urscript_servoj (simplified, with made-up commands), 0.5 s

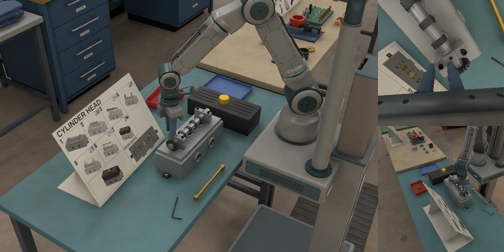R joints -35 24 3 112 -2 43 -19, 434 286 159, 0 0 -100, -85 53 0, 22. Torso joints 552. Camera -289 1296 1144, 43 -66 -61, -84 -54 0
servoj([-0.6071, 0.4232, 0.0551, 1.9604, -0.0331, 0.7514, -0.3309])
rq_move(205)
set_torso([0.552])

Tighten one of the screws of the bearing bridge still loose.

servoj([-0.3872, 0.4402, 0.3209, 1.9620, -0.1910, 0.7582, -1.3733])
